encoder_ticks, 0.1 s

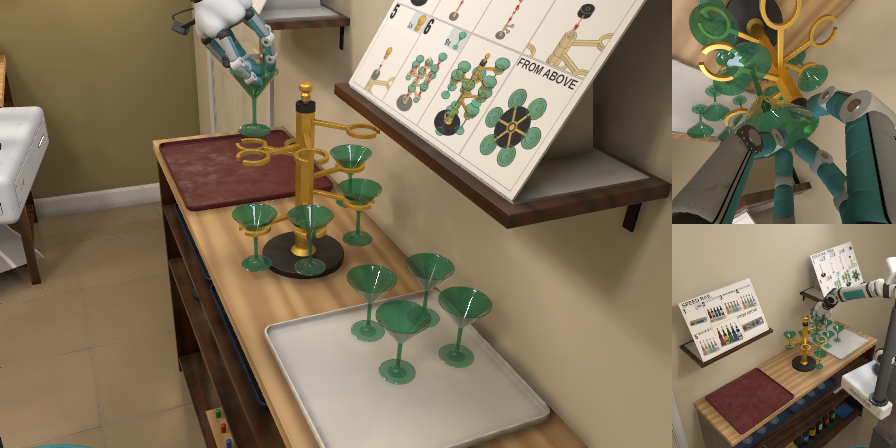R joints -13 -9 126 -14 30 24, 553 81 1267, 56 0 -83, 83 -3 56, 13, tips 0 -6 146, 44 -14 147, 11 15 147, -11 15 147, -46 -14 147. Torso joints 808. Base. Camera 417 -1045 1587, 21 85 -49, 97 -23 4
1905,1949,3485,1893,2386,2323,13,0,-6,146,44,-14,147,11,15,147,-11,15,147,-46,-14,147,808,0,0,2048

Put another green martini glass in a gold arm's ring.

1829,1989,3451,1828,2406,2472,13,0,-6,146,39,-13,146,11,16,147,-11,16,147,-42,-14,147,808,0,0,2048
